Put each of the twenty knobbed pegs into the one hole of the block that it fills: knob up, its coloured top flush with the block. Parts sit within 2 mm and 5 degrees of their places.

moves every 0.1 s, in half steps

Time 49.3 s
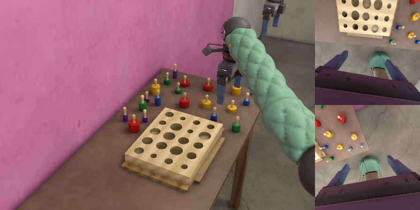C534 R617655619500600500559500581110e716620694 L555660503500600500559500581110e585626382

R503498500 L503496500500500500460
R510498510500498500500 L507506507500498500460
R521498524500494500500 L513518521500496500460
R537498545500492500500 L521536538500494500460
R550498566500490500500 L530552552500494500460
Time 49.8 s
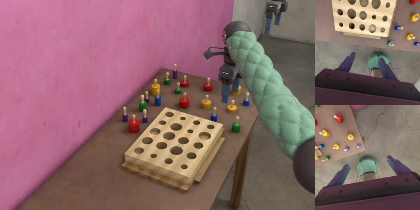C534 R622655626500600500555500584110e722622696 L558666509500600500556500583057e583624385

R558496578499490501500e578520521 L533564561500494500465e468472550
R560496579499492501500e581518518 L533566564500494500500e465470558
R561496578500492500500e578522515 L534568562501494501500e463474562
R560498579501490499500e578524512 L533570561501494501500e461478568
R555498575e572522510 L531572562500494500500e456480578
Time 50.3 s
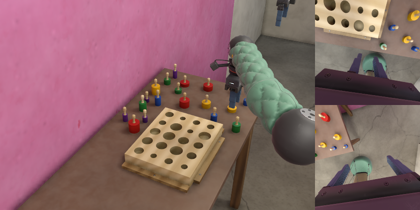C534 R638655648500600500547500588110e746628701 L566686526500600500551500586033e574618399

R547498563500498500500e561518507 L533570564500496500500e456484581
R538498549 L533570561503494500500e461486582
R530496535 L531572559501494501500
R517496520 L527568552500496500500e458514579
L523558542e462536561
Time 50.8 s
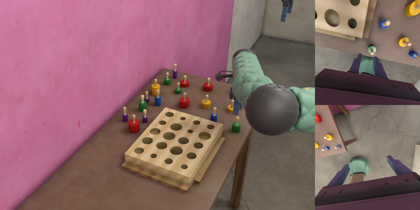C534 R645655659500600499547501588110e759631702 L574706542500600499547501588033e564616420

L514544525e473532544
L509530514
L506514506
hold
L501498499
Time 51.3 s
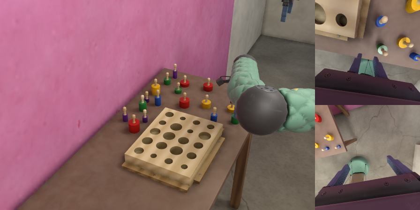C534 R645655658500600500547500588110e760631702 L576712545500600500547500588033e560620426

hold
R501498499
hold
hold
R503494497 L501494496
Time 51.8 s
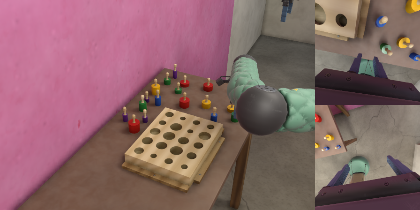C534 R645655658500600500547500588110e760631702 L576712545500600500547500588033e560620426

hold
R503496497
hold
hold
L504494513
L506490528
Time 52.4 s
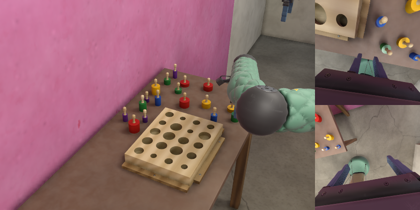C534 R645655658500600500547500588110e760631702 L576711546500600500547500588033e560620426

L506486548
L507486561e482484575
L509494559e483486574
L507502547e486494562
L504508527e490502544
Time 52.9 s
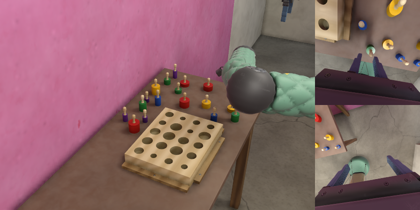C534 R645655658500600500547500588110e760631702 L578710560500600499547501588033e556616442

L503512511e493506527
L503508503
L501500499
hold
hold
L500518497
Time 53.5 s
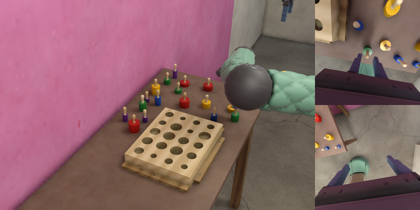C534 R646655658500600500547500588110e760631702 L578712562500600500547500588033e556616445

L499538499
L499540499
L500530497
L500514497
hold
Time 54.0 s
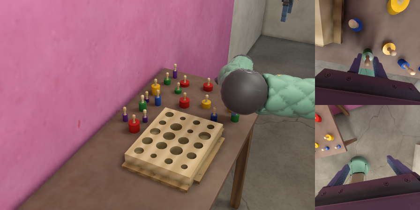C534 R645655658500600500547500588110e760631702 L577721562500600500547500588033e554620446

hold
L501498499500500500466
hold
hold
hold
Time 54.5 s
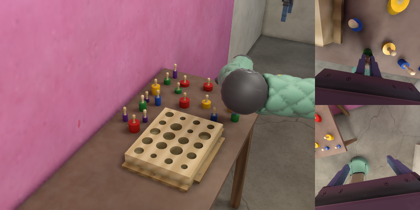C534 R646655658500600500547500588110e760631702 L578721562500600499547500588012e554620447

hold
hold
L501490496
L500474494e501492499
L491452486e507482484
L480432475e513480465
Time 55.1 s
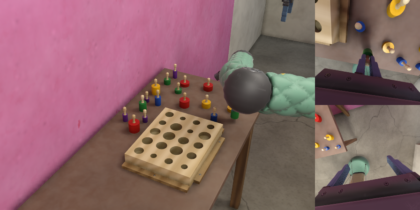C534 R645655658500600500547500588110e760630702 L576713560500600500547500588012e555618444

L467430456e517488441
L452440438e521498425
L442454425e522512418
L439470420e524520416
L436482417e525524421
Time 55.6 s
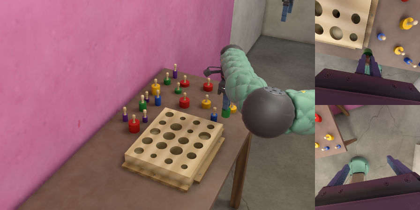C534 R646655658500600500547500588110e760631702 L561701542500600500547500588012e562618421

L433490417e525530426
L435494418e525530432
L435498415e527532436
L436502417e525548438
L437508421e522554446
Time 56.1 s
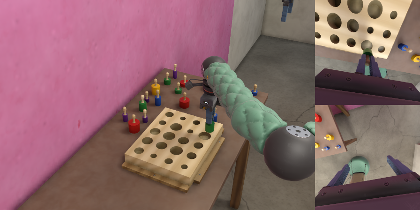C534 R645655658500600500547500588110e760631702 L543701519501600500547500588012e571629398

L445514431e520540457
L456516442e514524474
L473516462
L487516482
L496512493
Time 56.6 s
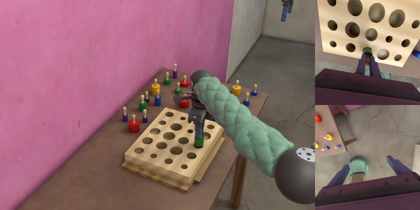C534 R645655658500600500547500588110e760631702 L534706508500600500547500588012e576636390

hold
hold
hold
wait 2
L503494503
hold
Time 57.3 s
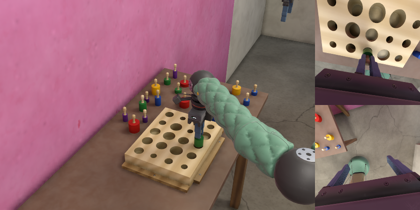C534 R645655658500600500547500588110e760631702 L534706508500600500547500588012e576637389

hold
hold
L503504500
L503510500
L503518500
L503526500
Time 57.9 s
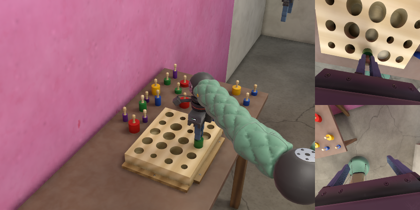C534 R645655658500600500547500588110e760631702 L534709508500600500547500588012e576637390

L503530500
L503526500
L503516500
L503510500
hold
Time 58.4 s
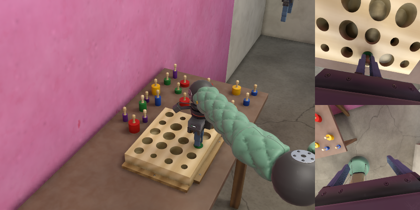C534 R645655658500600500547500588110e760631702 L534716508500600500547500588013e575639390

hold
L503496500500500500521
hold
hold
hold
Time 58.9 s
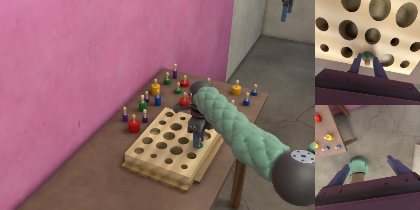C534 R645655658500600500547500588110e760631702 L534716508500600500547500588034e575639390

L503494500
L503476500
L503454503e496486507
L507430510e494476511
L511418523e487470524
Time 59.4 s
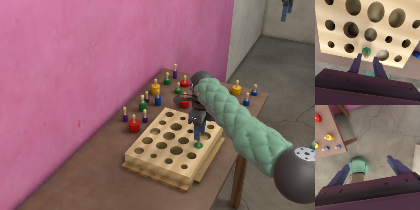C534 R645655658500600500547500588110e760630702 L534705509500600500547500588034e576637390

L524438555e472462548
L536474583e456460575
L540496599e451462589
L541510597e452470594
L543514599e454472598
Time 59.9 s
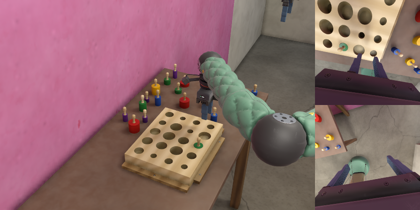C534 R645655658500600500547500588110e759631702 L544701533500600499547501588034e566627408

L543516596e457478601
L543520596e459482606
L540522590e465488603
L534526579e471492592
L526526562
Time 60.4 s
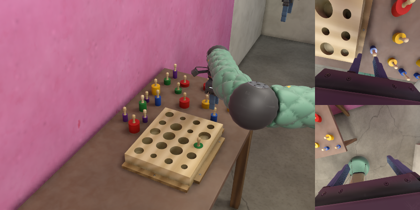C534 R645655658500600500547500588110e760631702 L554708557500600499547501588034e557622433

L517522537
L510518518
L504508504
L503502500
hold
hold
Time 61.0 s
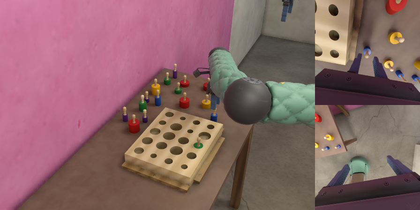C534 R646655658500600500547500588110e760631702 L556712562500600500547500588034e555623440

hold
hold
L499498496
hold
L500498494
hold
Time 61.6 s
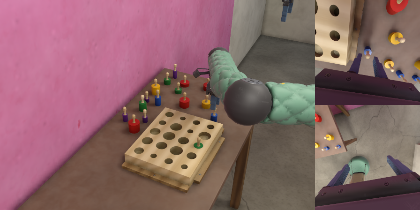C534 R646655658500600500547500588110e760631702 L555712561500600500547500588034e555623439

L501498499
hold
L501506499
L500526500
L501536501
L500534500e492516520
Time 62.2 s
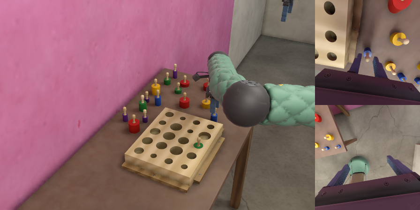C534 R646655658500600500547500588110e760631702 L555717561500600500547500588034e554625440

L501524499e494508517
hold
L501498499501500501500
hold
L501498499500500500466
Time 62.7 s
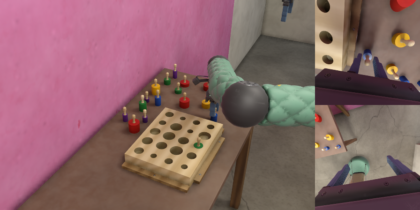C534 R646655658500600500547500588110e760631702 L555721561500600500547500588034e554626441

hold
hold
hold
L501490499
L500474497
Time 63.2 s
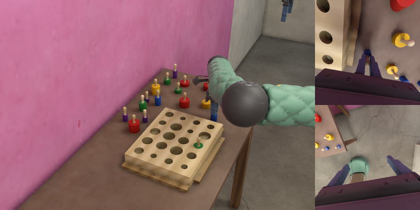C534 R645655658500600500547500588110e760631702 L555720561500600500547500588013e554626441

L491452494
L479430490
L459424485e508478486
L436432476e508482483
L418448469e506494483
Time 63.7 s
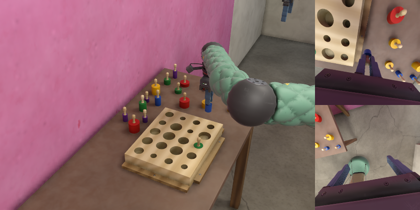C534 R646655658500600500547500588110e760631702 L546704558500600500547500588013e557621435

L405470465e501508487
L401486464e500510492
L401498464e497514500
L401504464e494516506
L402508465e493518510
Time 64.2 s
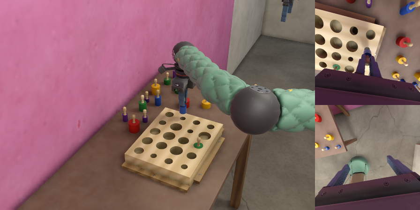C534 R645655658500600500547500588110e760631702 L519701549501600500547500588013e558623430

L411512468e492516514
L431518473e490518518
L450518482e490514521
L476518490
L492510497
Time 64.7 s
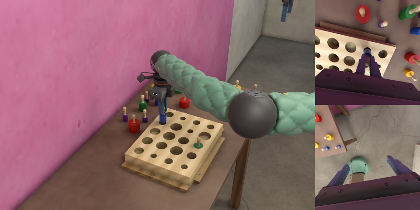C534 R645655658500600500547500588110e760631702 L501706543500600500547500588013e557626430

hold
hold
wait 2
L501498499
hold
L503498500
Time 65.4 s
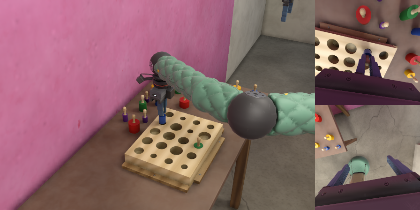C534 R645655658500600500547500588110e760631702 L501707543500600500547500588013e557627431

hold
L503496500
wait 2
L503502500
L503508500
L503518500
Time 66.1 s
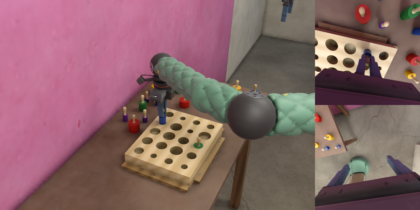C534 R645655658500600500547500588110e760631702 L501709543500600500547500588013e556627431

L503524500
L503528500
L501526499
L501520499
L501510499
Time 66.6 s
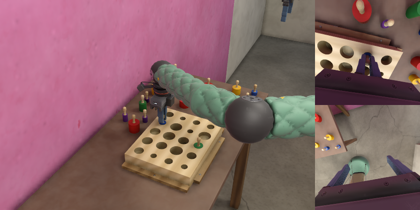C534 R645655658500600500547500588110e760631702 L501716543500600500547500588013e556631431

hold
L503496500
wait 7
L503496500500500500521
hold
hold
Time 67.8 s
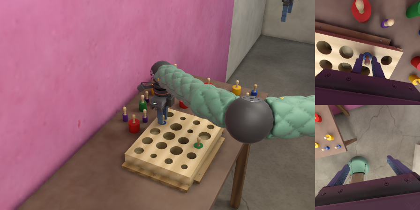C534 R645655658500600500547500588110e760631702 L501716543500600500547500588033e556631432

hold
L501488499e497494514
L501472499
L497454506
L486440517
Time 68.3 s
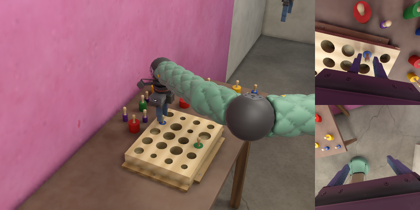C534 R645655658500600500547500588110e760631702 L501711543500600500547500588034e556629432

L470446533
L455472548e482492578
L446498557e478502596
L444514560e479512600
L451524550
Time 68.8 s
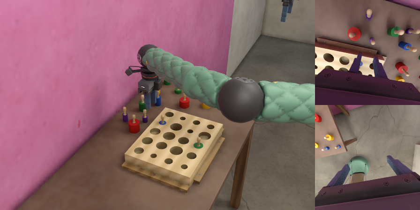C534 R645655658500600500547500588110e760631702 L488706556501600500547500588034e552627449

L465530535
L482528518
L494524506
L500514500
L503506497
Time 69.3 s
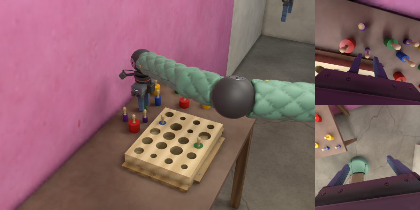C534 R646655658500600500547500588110e760631702 L483714562500600500547500588034e551631457

L503500500
hold
hold
L500516497
L500536497e494522525
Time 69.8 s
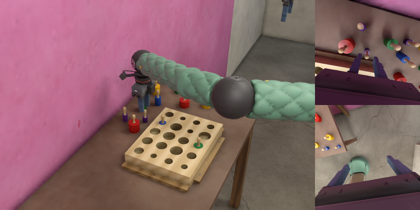C534 R646655658500600500547500588110e760631702 L483715562500600500547500588034e550632457

L500540497
L501528499
L503514497
hold
hold
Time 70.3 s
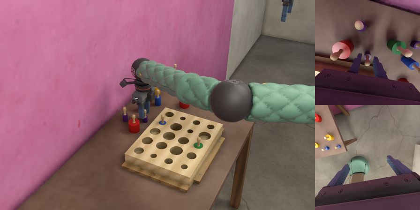C534 R645655658500600500547500588110e760631702 L483723562500600500547500588034e550635458

L503496500500500500466
hold
L501498499
hold
hold
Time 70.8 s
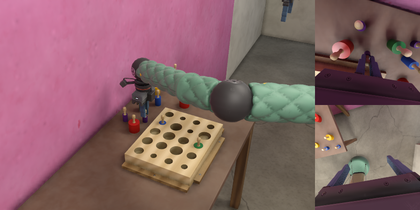C534 R645655658500600500547500588110e760631702 L483723562500600500547500588013e550635458

hold
L501488499
L501472499
L507448496
L513424490e504474499
L523412483e508464486
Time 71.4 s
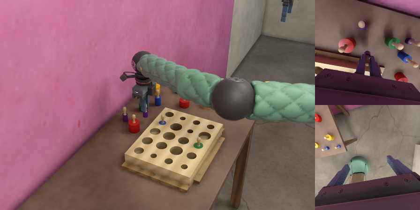C534 R645655658500600500547500588110e760631702 L484713561500600500547500588013e551630455

L537408474e510466473
L552420462e513472456
L568438452e515480442
L576460443e517490435
L583480439e520498429
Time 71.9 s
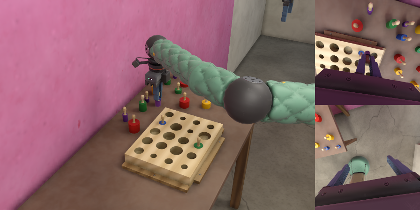C534 R646655658500600500547500588110e760631702 L499694550500600500547500588013e556622437

L586498436e520508429
L586508436e520514432
L583518439e520522435
L579534443e518526442
L566544453e514524458
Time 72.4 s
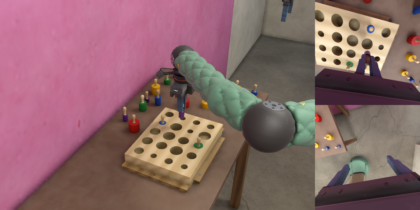C534 R646655658500600500547500588110e760631702 L521698533500600500547500588013e563626414

L545548469
L525542486
L511530494500500500500
L506516497
hold
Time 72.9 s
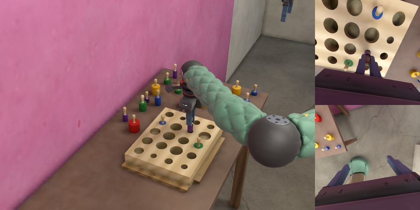C534 R645655658500600500547500588110e760631702 L527709529500600500547500588013e565630409

L503496500
hold
hold
L501498501
L503500503
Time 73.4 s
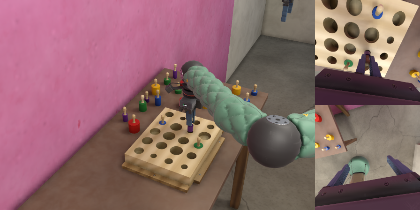C534 R645655658500600500547500588110e760631702 L528709529500600500547500588013e565630409

L501504501
L501508501
L503514500
L503520500
L501528499
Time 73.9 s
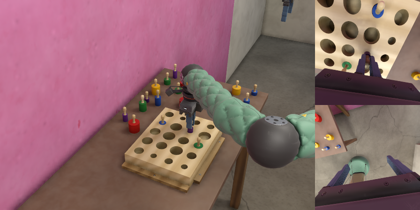C534 R646655658500600500547500588110e760631702 L528713529500600500547500588013e564631410

L500520500
L503512500e493498516
L504506499
L503500500
L503498500
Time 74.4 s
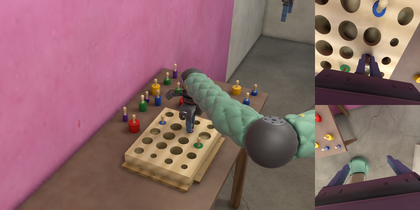C534 R645655658500600500547500588110e760631702 L527716529500600500547500588013e564632411

hold
hold
L503498500500500500521
hold
hold
hold
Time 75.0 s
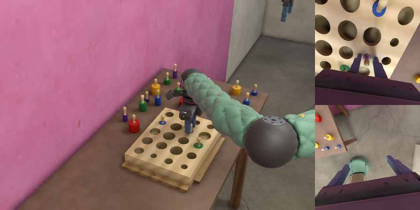C534 R645655658500600500547500588110e760631702 L528716529500600500547500588034e564632411

L496488501
L484472504
L460462514
L432460523
L411464530e475482565
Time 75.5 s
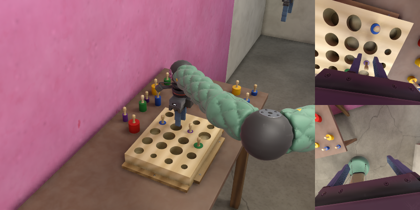C534 R645655658500600500547500588110e760631702 L516709533500600500547500588034e562630415

L403470533e472482576
L398472534e471488584
L400478533e472496585
L398484534e472504591
L398492534e471510601
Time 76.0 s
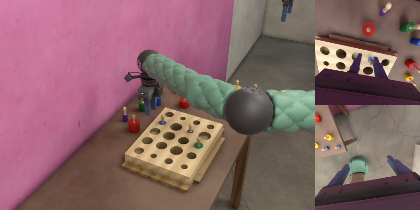C534 R645655658500600500547500588110e760631702 L487704542501600500547500588034e556627434

L408502530e475514596
L425516524e479524584
L451524516e485526564
L476524507
L493518501
